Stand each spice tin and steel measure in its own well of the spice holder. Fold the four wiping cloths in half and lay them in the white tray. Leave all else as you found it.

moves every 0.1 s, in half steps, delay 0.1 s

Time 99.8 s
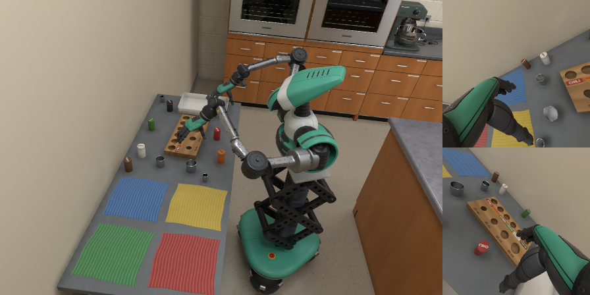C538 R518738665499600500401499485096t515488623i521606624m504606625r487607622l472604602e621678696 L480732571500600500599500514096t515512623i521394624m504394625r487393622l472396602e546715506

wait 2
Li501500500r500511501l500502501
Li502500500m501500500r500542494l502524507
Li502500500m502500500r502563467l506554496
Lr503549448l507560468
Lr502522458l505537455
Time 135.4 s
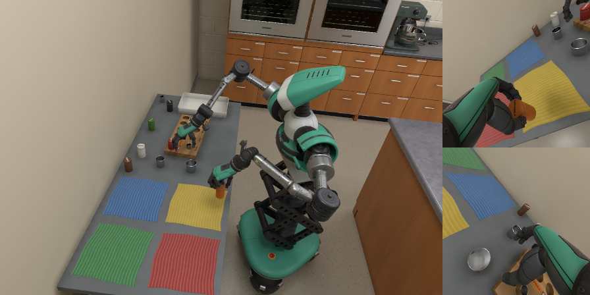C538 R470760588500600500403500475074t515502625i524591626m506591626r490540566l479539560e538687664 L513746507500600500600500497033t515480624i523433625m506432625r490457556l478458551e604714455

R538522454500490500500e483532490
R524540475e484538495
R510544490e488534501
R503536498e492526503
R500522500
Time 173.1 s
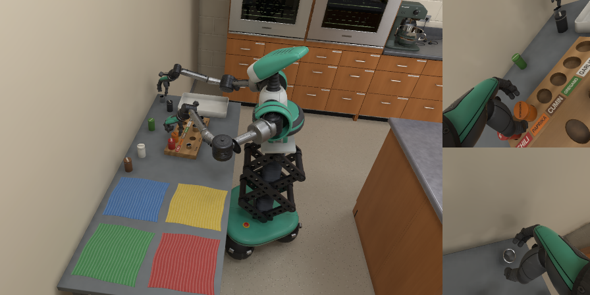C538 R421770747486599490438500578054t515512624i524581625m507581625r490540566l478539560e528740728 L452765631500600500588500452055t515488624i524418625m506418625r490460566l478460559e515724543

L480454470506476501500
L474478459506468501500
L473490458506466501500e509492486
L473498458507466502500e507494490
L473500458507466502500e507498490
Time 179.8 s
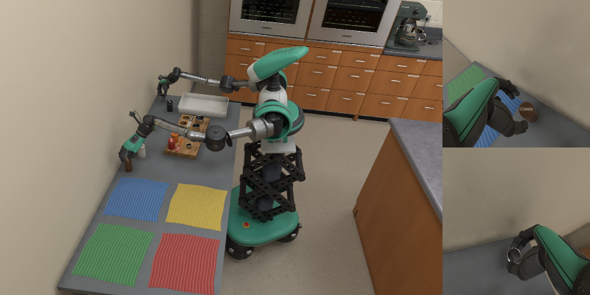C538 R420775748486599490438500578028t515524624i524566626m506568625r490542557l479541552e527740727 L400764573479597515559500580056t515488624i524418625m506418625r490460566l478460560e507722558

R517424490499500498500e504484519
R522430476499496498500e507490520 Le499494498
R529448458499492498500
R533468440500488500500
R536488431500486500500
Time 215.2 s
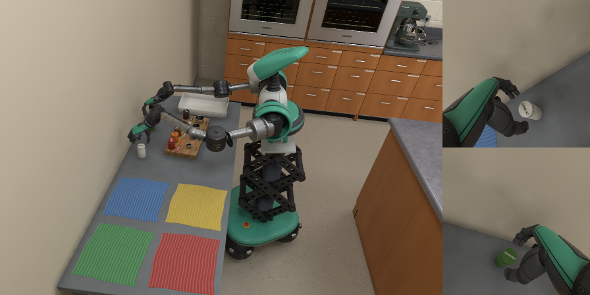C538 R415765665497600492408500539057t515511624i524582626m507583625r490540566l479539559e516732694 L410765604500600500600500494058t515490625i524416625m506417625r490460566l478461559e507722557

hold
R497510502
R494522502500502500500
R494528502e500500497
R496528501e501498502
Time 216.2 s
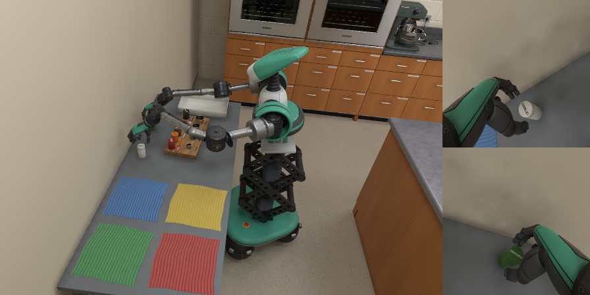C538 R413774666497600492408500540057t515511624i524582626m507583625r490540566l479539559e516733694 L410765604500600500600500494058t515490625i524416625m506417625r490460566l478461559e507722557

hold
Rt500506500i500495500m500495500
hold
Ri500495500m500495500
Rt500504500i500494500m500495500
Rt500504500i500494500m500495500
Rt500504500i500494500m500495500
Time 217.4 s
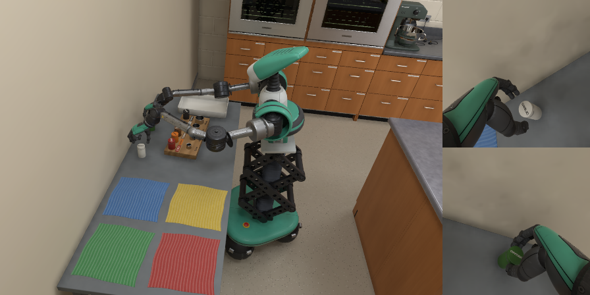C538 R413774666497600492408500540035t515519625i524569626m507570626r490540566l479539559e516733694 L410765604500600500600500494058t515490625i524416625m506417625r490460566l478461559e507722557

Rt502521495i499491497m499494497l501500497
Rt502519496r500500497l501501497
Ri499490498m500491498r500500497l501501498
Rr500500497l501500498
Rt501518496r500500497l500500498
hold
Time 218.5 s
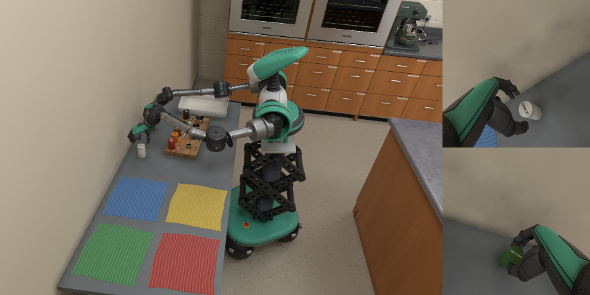C538 R413773666497600492408500540033t515521624i524568626m507570625r490541557l479540552e516733694 L410765604500600500600500494058t515490625i524416625m506417625r490460566l478461559e507722557

R512436499
R519428498t502518496r500502499l500501499
R528428497500498500500
R539442496500494500500
R557460492500490500500
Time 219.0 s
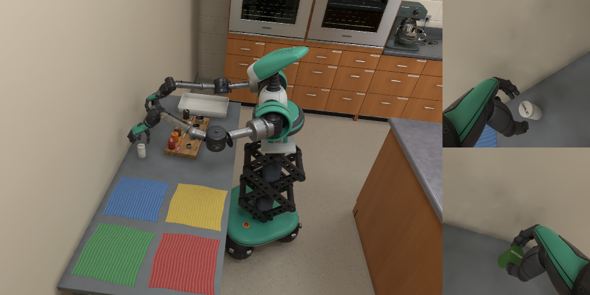C538 R418756665496600492408499539033t515521624i524568625m506570625r490543556l478542551e516730699 L410765604500600500600500494058t515490625i524416625m506417625r490460566l478461559e507722557

R570478493500488500500e515528556
R574492492500488497500
R576498491500488497500
R577500490499486498500
R576502491499486498500
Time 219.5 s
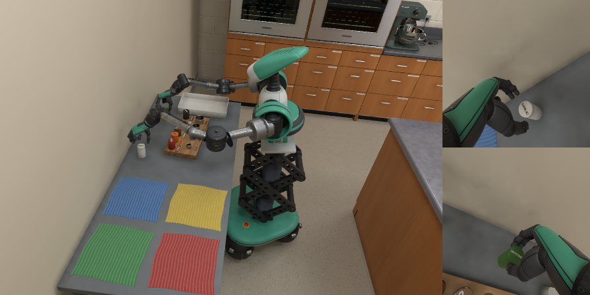C538 R437752663497600492404499529033t515521624i524568625m506570625r490543556l478542551e520738711 L410765604500600500600500494058t515490625i524416625m506417625r490460566l478461559e507722557

R576502491500486497500
R574508492500488497500
R570520493499488498500
R552534493499490498500e524524529
R529544496
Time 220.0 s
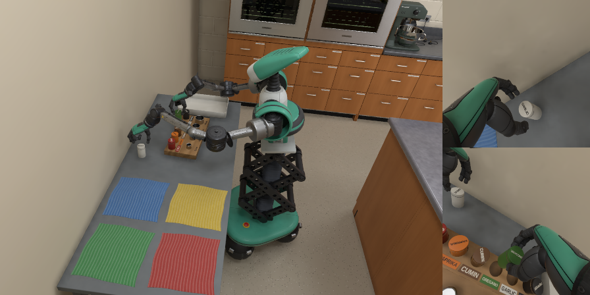C538 R456755661498600492402499518033t515521624i524568625m506570625r490543556l478542551e527746721 L410765604500600500600500494058t515490625i524416625m506417625r490460566l478461559e507722557

R509544498
R502538499
R500522500
hold
hold
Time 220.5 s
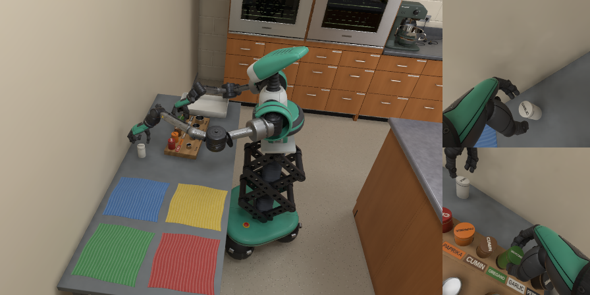C538 R458764660498600491401500517033t515521624i524568625m506570625r490543556l478542551e531750723 L410765604500600500600500494058t515490625i524416625m506417625r490460566l478461559e507722557

R502500499
hold
hold
R500502500
R500506500
R500508500
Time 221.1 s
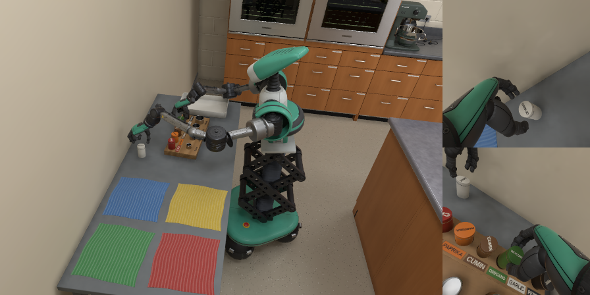C538 R458765660498600491401500517033t515521624i524568625m506570625r490543556l478542551e531751723 L410765604500600500600500494058t515490625i524416625m506417625r490460566l478461559e507722557

R501508502
R501508502
R500508500
R500508500
R500508500
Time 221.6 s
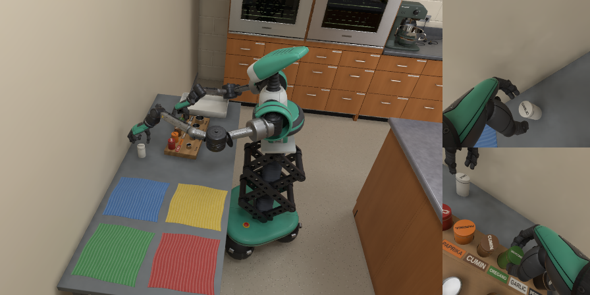C538 R458767660499600491401500517033t515521624i524568625m506570625r490543556l478542551e532752724 L410765604500600500600500494058t515490625i524416625m506417625r490460566l478461559e507722557

R501508502
R501508502
R502508499
R502508499
R500508500
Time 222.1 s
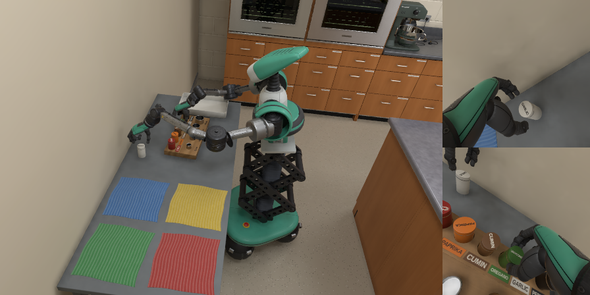C538 R458770660498600491401500517033t515521624i524568625m506570625r490543556l478542551e532753724 L410765604500600500600500494058t515490625i524416625m506417625r490460566l478461559e507722557

R501508502
R501508502
R500506500
hold
hold
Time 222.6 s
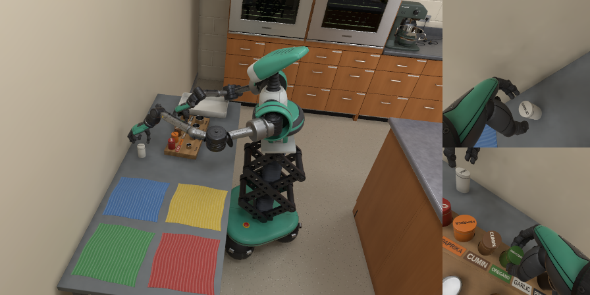C538 R458772660498600491401500517033t515521624i524568625m506570625r490543556l478542551e533753724 L410765604500600500600500494058t515490625i524416625m506417625r490460566l478461559e507722557

hold
Rt501509498i499495499m500496499
Rt500501500i500500501m500500501
Rt500499500i500501500m500501500
Rt500499500i500502500m500502500
Rt500498500i500502499m500502499
Rt500498500i500503500m500503500
Rt500493500i500509500m500507500r500498504l500499503
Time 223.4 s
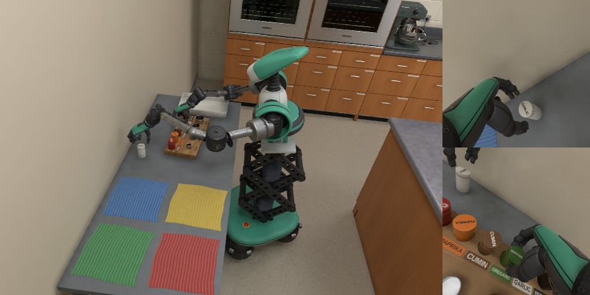C538 R458772660499600491401500517038t515518624i524571625m507572625r490543556l478542551e533754724 L410765604500600500600500494058t515490625i524416625m506417625r490460566l478461559e507722557

Rt500496500r500499504
Rr500498507l501498506
Rl500499503
Rr500500503l500500503
Rr500500502l500500502
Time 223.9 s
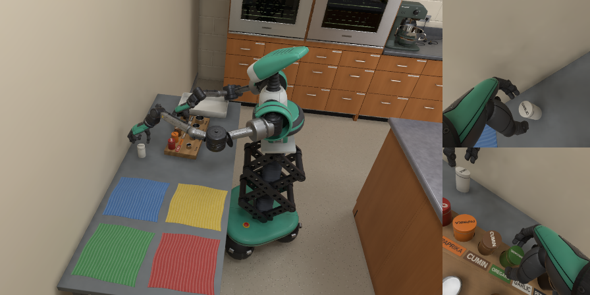C538 R458772661498600491401500517050t515514624i524579626m507579625r490541563l478540557e533754724 L410765604500600500600500494058t515490625i524416625m506417625r490460566l478461559e507722557

Rr500500502
hold
Rr500500502l501500501
R500490500
R500472500
R501450502l500499501
R502434503
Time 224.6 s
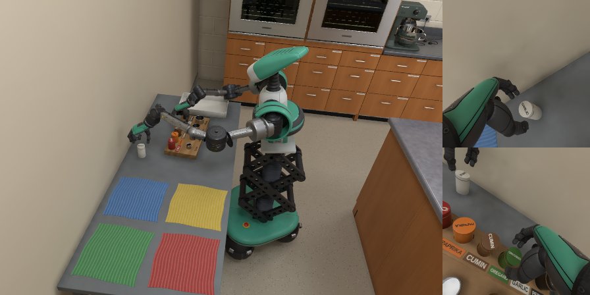C538 R458768661498600491401500517050t515514624i524579626m507579625r490541566l479540559e532753724 L410765604500600500600500494058t515490625i524416625m506417625r490460566l478461559e507722557

R506432515
R516442538503500500500
R522462559503502500500
R526480571502504499500e527490552
R528492574503504498500
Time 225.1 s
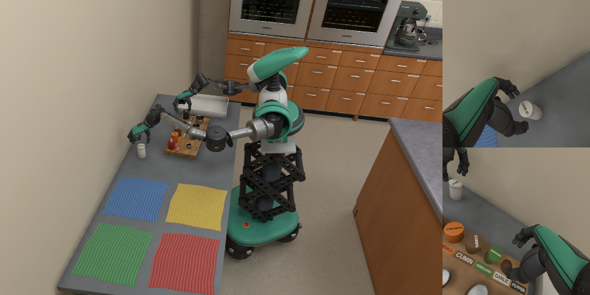C538 R461754670498600493402499518050t515514624i524579626m507579625r490541566l478539560e532748728 L410765604500600500600500494058t515490625i524416625m506417625r490460566l478461559e507722557

R529494576
R528492574502504499500
R526492575502504499500
R526494575503504498500
R528494574
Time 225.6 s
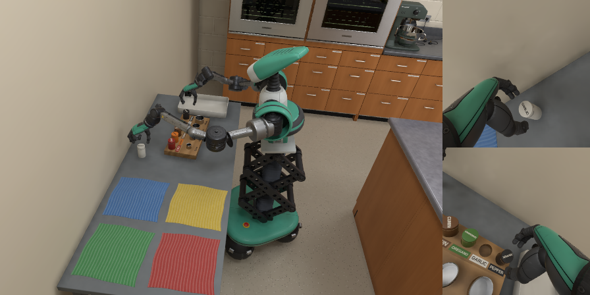C538 R469752690498600495402500521050t515514624i524579626m507579625r490541566l478539560e542747742 L410765604500600500600500494058t515490625i524416625m506417625r490460566l478461559e507722557

R528492574503502500500
R526492575503504500500
R526494575503504498500
R528494574503504498500
R528492574e563466540
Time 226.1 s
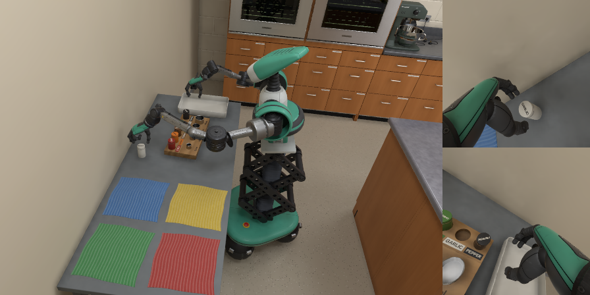C538 R476751710499600497403500524050t515514624i524579626m507579625r490541566l478539560e557743754 L410765604500600500600500494058t515490625i524416625m506417625r490460566l478461559e507722557

R529492576503504500500
R528494577
R528494574502504499500
R526494571
R523494560502502499500
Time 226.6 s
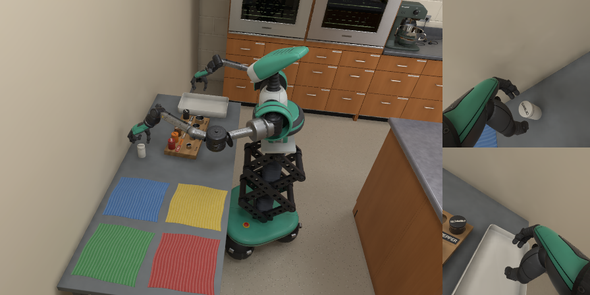C538 R484749730499600499404500527050t515514624i524579626m507579625r490541566l478539560e575733764 L410765604500600500600500494058t515490625i524416625m506417625r490460566l478461559e507722557

R519494548503502500500
R514496535503502500500
R508496521502502499500
R503498510
hold
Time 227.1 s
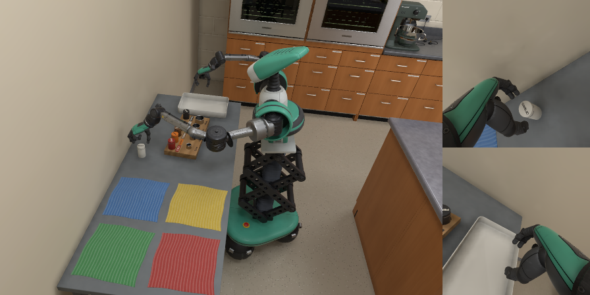C538 R488748740500600501404500528050t515514624i524579626m507579625r490541566l478539560e589714767 L410765604500600500600500494058t515490625i524416625m506417625r490460566l478461559e507722557

hold
hold
L500510503
L496524505
L496532505
L498532504
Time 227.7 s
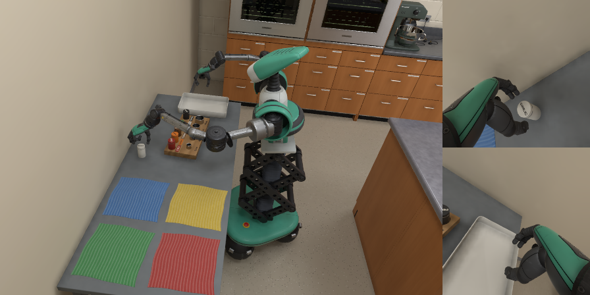C538 R487748740500600500404500528050t515514624i524579626m507579625r490541566l478539560e589713767 L410767604500600500600500494058t515490625i524416625m506417625r490460566l478461559e507723558

L501532502
L500528500
L502518499
hold
hold
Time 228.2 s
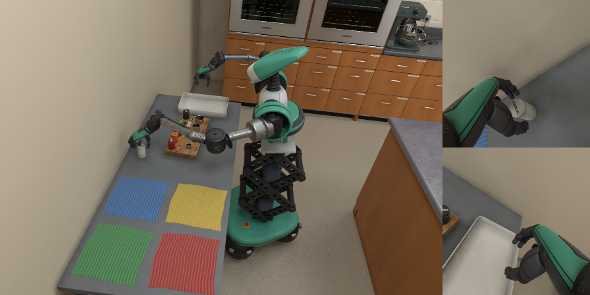C538 R487748740500600500404500528050t515514624i524579626m507579625r490541566l478539560e589713767 L410775605500600500600500494058t515490625i524416625m506417625r490460566l478461559e507726559

hold
Lt500495500i500505500m500505500
hold
Lt500495500i500505500m500505500
Lt500496500i500505500m500505500
Lt500496500i500505500m500505500
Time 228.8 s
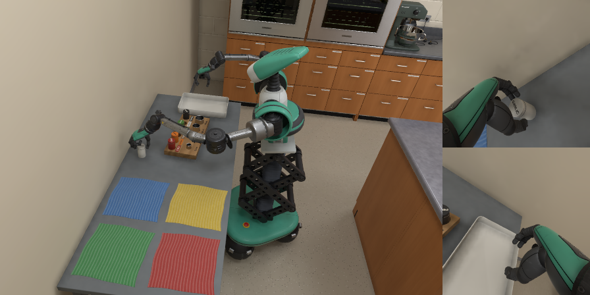C538 R487749740500600500404500528050t515514624i524579626m507579625r490541566l478539560e589713767 L410775605500600500600500494048t515485625i524422625m506422626r490460566l478461559e507726559

Lt500496500i500505500m500505500
Lt500496500i500505500m500505500
Lt500495500i500505500m500505500
Lt500495500i500505500m500506500
Lt500500499i500505500m500500499
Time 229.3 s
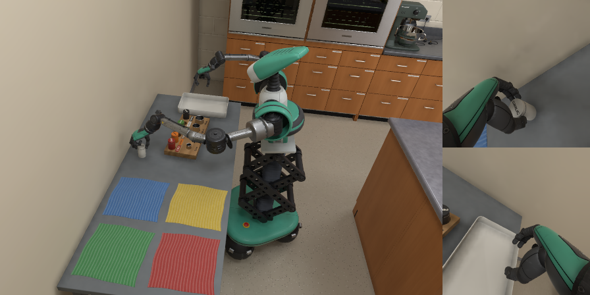C538 R487749740500600500404500528050t515514624i524579626m507579625r490541566l478539560e589713767 L410775605500600500600500494036t515480625i524430625m506429626r490460566l478461559e507726559

L500500500t500495499i500501500m500503499
Lt500487498i499503499m500505498r500500498l501500498
Lt501481496i499506498m500508497r500500497
Lt501481496i499507498m500509497r500500497l501500497
Li499508498m500510497r500500497
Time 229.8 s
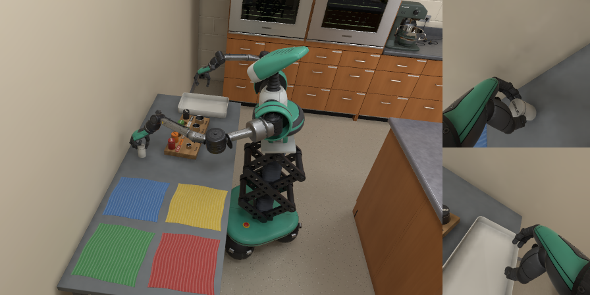C538 R487749740500600500404500528050t515514624i524579626m507579625r490541566l478539560e589713767 L410775605500600500600500494033t515478624i524431625m506430625r490460563l479461557e507726559

Lr500500497l501499497
Lr500500497
Lr500500497l500500498
Lr500499497l500500498
hold
hold
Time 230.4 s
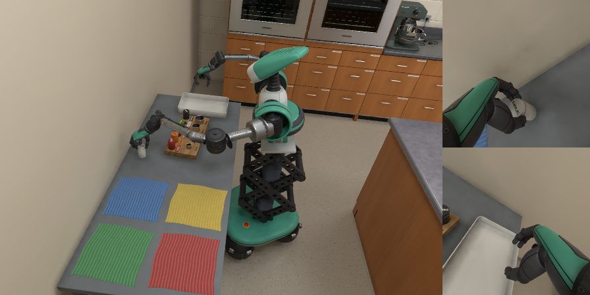C538 R487749740500600500404500528050t515514624i524579626m507579625r490541566l478539560e589713767 L410775605500600500600500494033t515478624i524431625m507430625r490460559l479460553e507726559

L503480500r500499498l500499499
L504460499
L509438498e502470489
L513428500r499499499l500499499e502466489
L513420500e500464490
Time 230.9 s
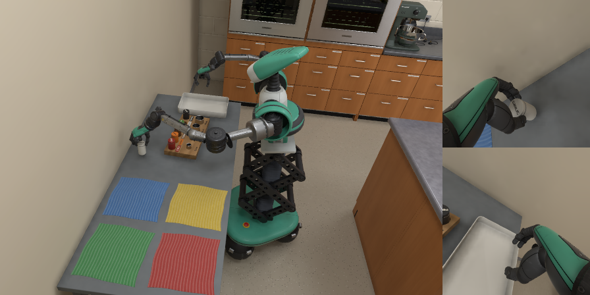C538 R487749740500600500404500528050t515514624i524579626m507579625r490541566l478539560e589713767 L411768605500600500600500494033t515478624i524431625m507430625r490458556l478459552e507723557

L514422505
L523432520500504500500
L532444539500508500500
L540468553500512500500
L542484563500514500500
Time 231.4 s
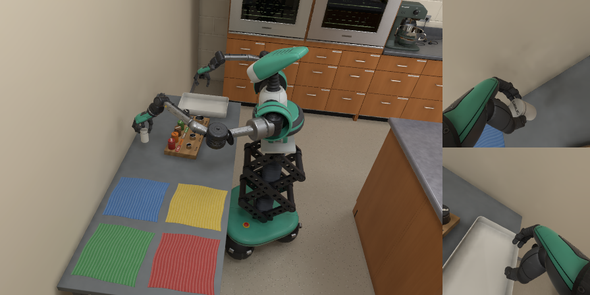C538 R487749740500600500404500528050t515514624i524579626m507579625r490541566l478539560e589713767 L416749609500600500600500491033t515478624i524431625m507430625r490458556l478458551e508715555

L545496566499514498500
L543498568499514498500
L543500568500514500500
L545500566502514499500e495496514
L545500566502514499500e495494514
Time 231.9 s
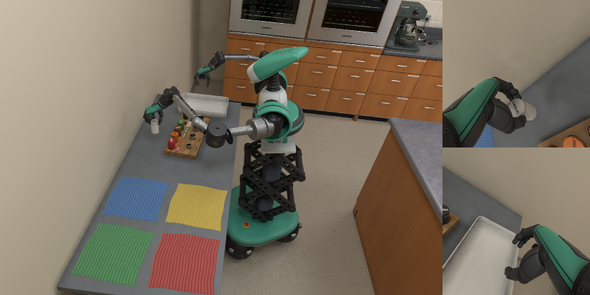C538 R487749740500600500404500528050t515514624i524579626m507579625r490541566l478539560e589713767 L428747626499600499598500478033t515478624i524431625m507430625r490458556l478458551e507716557

L543498568500514500500
L542502566500514500500
L542498566500514500500
L545500566502514499500
L545498566502514499500
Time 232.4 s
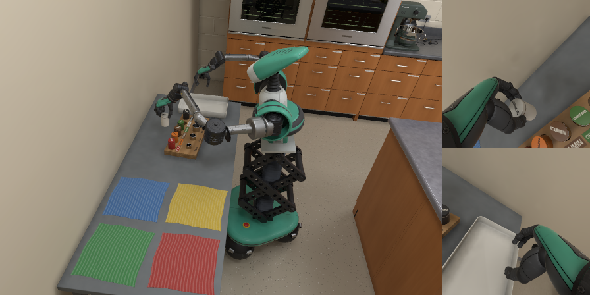C538 R487749740500600500404500528050t515514624i524579626m507579625r490541566l478539560e589713767 L439748644499600500594500466033t515478624i524431625m507430625r490458556l478458551e505715562

L544498565500514500500e493494530
L544498565500514500500t502482495i499508498r500499500e492492533
L543498568500514500500e494496535
L543502568500514500500e493500540
L543502568500514500500e494500539
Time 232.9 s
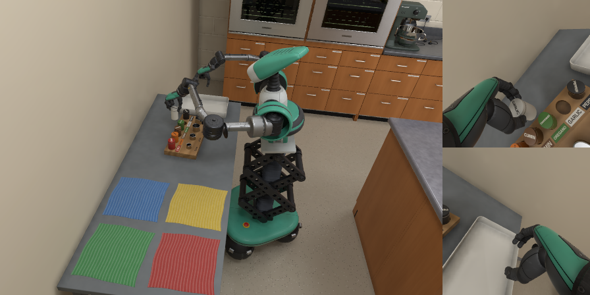C538 R487749740500600500404500528050t515514624i524579626m507579625r490541566l478539560e589713767 L451747661500600500589500454033t516478624i524431625m507430625r490457556l478458551e503715571

L542510563500514500500e496502538
L533532548500510500500
L521554532502506499500
L511562514502504499500
L502556503
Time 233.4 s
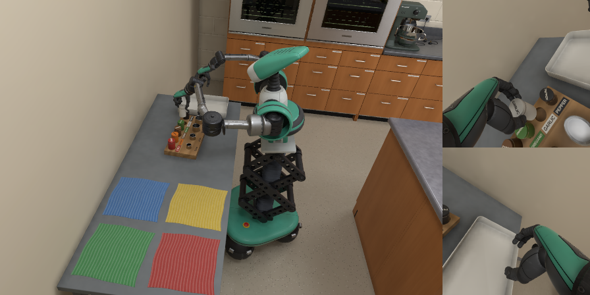C538 R487749740500600500404500528050t515514624i524579626m507579625r490541566l478539560e589713767 L461754676500600500584500445033t516478624i524431625m507430625r490457556l478458551e502717580

L500544497
L502530499
L500514500
L500504500
hold
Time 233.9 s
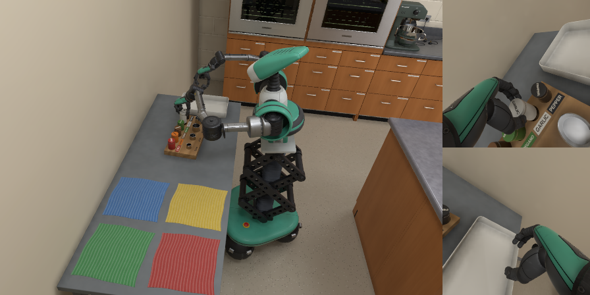C538 R487749740500600500404500528050t515514624i524579626m507579625r490541566l478539560e589713767 L461765676500600500583500445033t516478624i524431625m507430625r490457556l478458551e503723579

hold
L502500499
L502502499
L502506499
L500508500
L500508500
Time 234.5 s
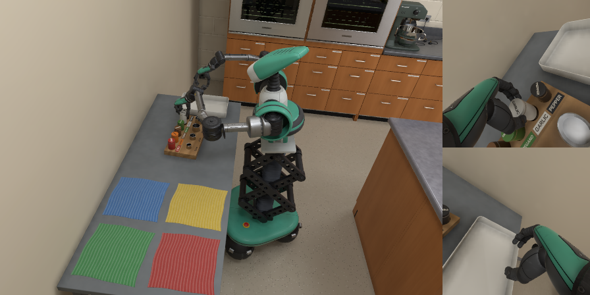C538 R487749740500600500404500528050t515514624i524579626m507579625r490541566l478539560e589713767 L461765676500600500583500445033t516478624i524431625m507430625r490457556l478458551e503723579

L500508500
L500508500
L502508499
L502508499
L500508500t500482496
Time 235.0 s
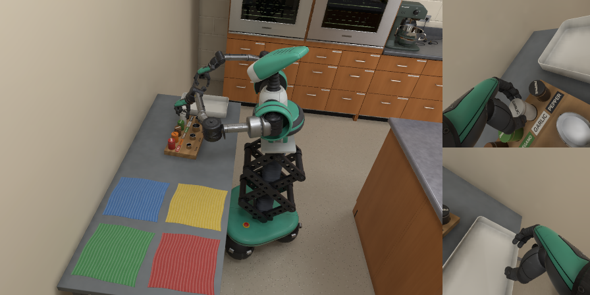C538 R487749740500600500404500528050t515514624i524579626m507579625r490541566l478539560e589713767 L461768676500600500583500445033t516478624i524431625m507430625r490457556l478458551e503724579

L500508500
L501508502
L500508500e498496501
L500508500
L502508499
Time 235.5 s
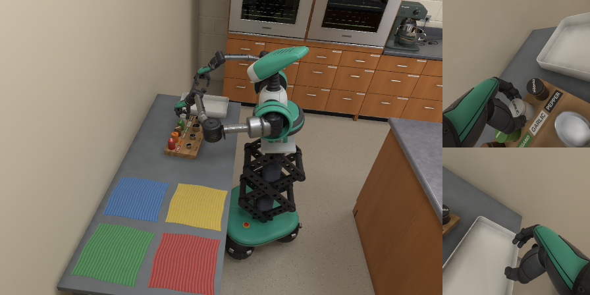C538 R487749740500600500404500528050t515514624i524579626m507579625r490541566l478539560e589713767 L461771676500600500583500445033t515478624i524431625m507430625r490457556l478458551e503725579

L502508499
L500506500
hold
L500498500
hold
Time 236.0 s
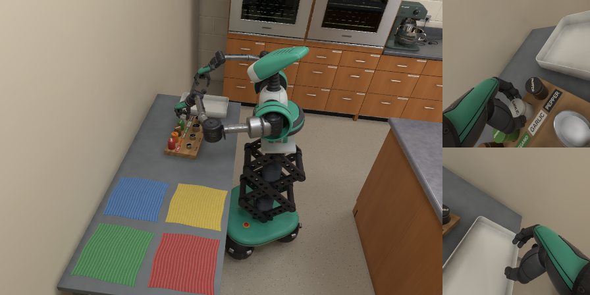C538 R488748740500600500404500528050t515514624i524579626m507579625r490541566l478539560e589713767 L461772676500600500583500445033t515478624i524431625m507430625r490457556l478458551e503725579

hold
hold
hold
L500500500
Lt501488498i499505499m499506499
Lt500497500i500501500m500501500
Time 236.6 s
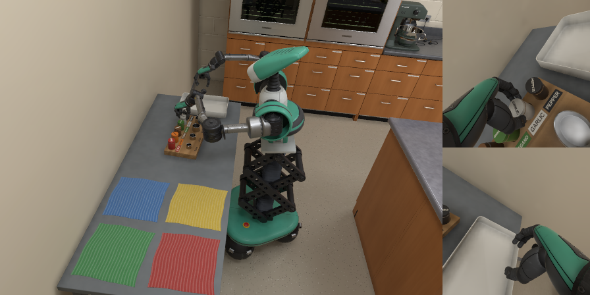C538 R487748740500600500404500528050t515514624i524579626m507579625r490541566l478539560e589713767 L461772676500600500583500445033t515478624i524431625m507430625r490457556l478458551e503725579

Lt500501500i500499500m500499500
Lt500501500i500498500m501498500
Lt500501500i500498500m500498500
Lt500502500i500497500m500498500
Lt500506500i500493500m500493500r500501502l500501501
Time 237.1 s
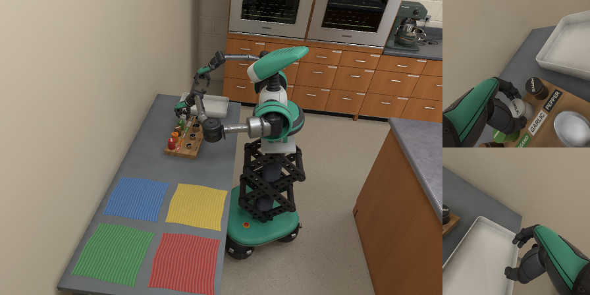C538 R487749740500600500404500528050t515514624i524579626m507579625r490541566l478539560e589713767 L461772676500600500583500445038t515481624i524429625m507428626r490457556l478458551e503725579

Lt500505500i500493500r500500504l501503503
Lt500503500r500501504l501502505
Lr500503504l501501503
Lr500502504l500500502
Lr500501505l500499503
